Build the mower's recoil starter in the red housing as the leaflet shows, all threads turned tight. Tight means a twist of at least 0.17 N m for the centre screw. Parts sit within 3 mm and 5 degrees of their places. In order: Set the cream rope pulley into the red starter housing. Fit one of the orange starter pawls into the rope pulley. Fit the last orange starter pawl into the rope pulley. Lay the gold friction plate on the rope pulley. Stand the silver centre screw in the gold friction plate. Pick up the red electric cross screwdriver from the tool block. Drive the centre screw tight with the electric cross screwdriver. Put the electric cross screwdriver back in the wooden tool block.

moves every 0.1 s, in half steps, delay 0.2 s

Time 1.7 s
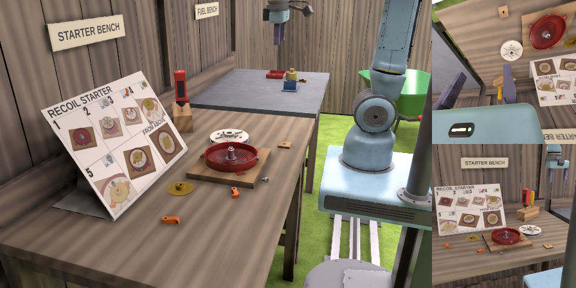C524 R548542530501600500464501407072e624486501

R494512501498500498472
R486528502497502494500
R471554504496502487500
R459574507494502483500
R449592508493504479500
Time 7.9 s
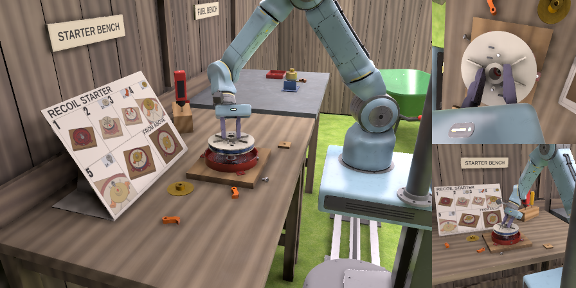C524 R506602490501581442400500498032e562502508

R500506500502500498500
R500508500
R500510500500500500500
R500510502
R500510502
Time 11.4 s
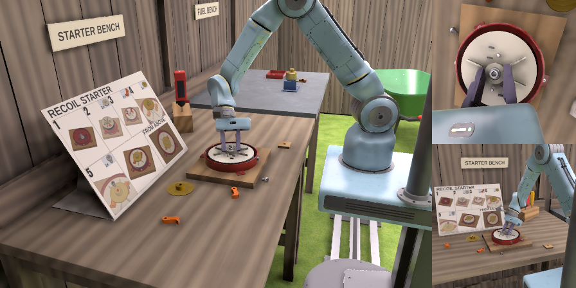C524 R506613491502581442400501498032e555507509

R500500500500500500510
hold
hold
hold
R500498500
R498490500
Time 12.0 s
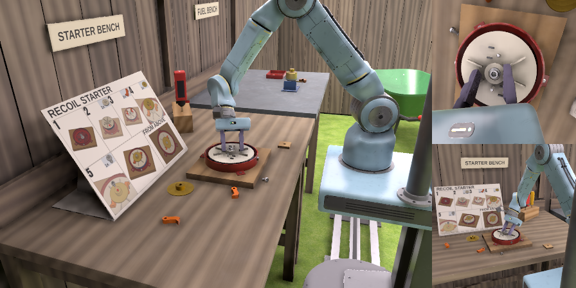C524 R506613491502581442400501498042e555507509

R498478498502506500500
R499464494506514501500
R500462486510526499500
R500472472517542496500
R501490458521554495508
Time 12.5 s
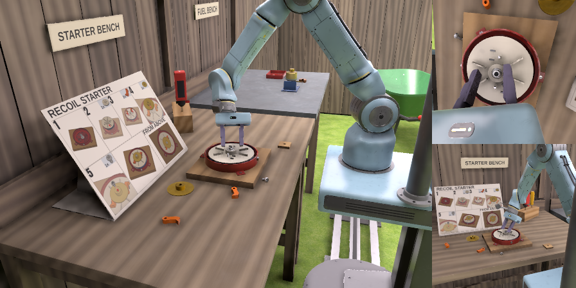C524 R505607490497583444400501506042e559504507

R504504452521558493500
R506514452519558490500
R506516454520554488500
R508516453518552488500
R508516455516552486500
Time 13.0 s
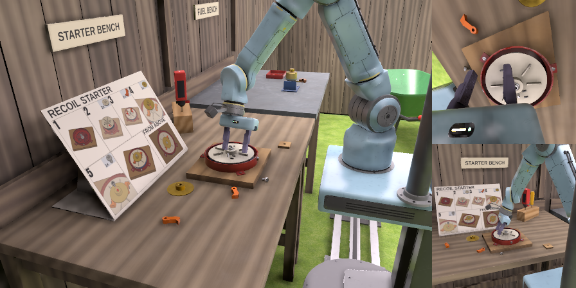C524 R506607479481592467415502553050e569498492

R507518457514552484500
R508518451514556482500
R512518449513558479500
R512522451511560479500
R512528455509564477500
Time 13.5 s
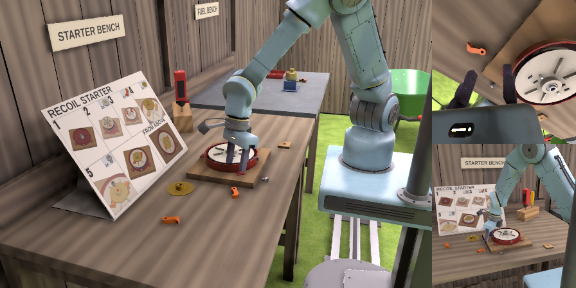C524 R508611466485598490451501587050e573502469

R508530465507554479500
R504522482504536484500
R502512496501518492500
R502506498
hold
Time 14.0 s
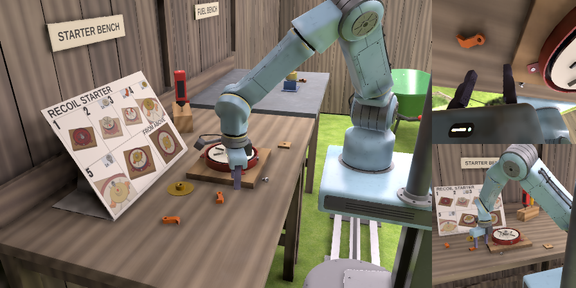C524 R510617458500600500495500600050e573513449

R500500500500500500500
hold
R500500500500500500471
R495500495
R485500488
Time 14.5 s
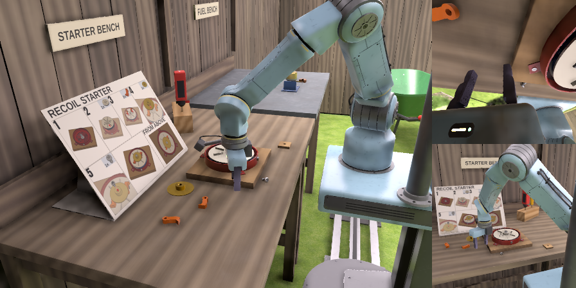C524 R510617457500600500496500600050e573514448

R467500472
R447500455
R431500441500498500500
R422500434
R417500427
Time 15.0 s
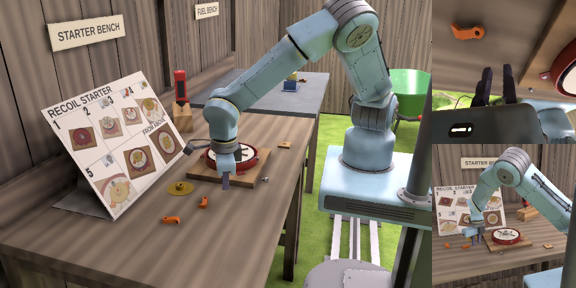C524 R501617450500600500496500600021e569518445

R416500427498498500500
R420500431
R427500438500498502500
R444500453
R464500469
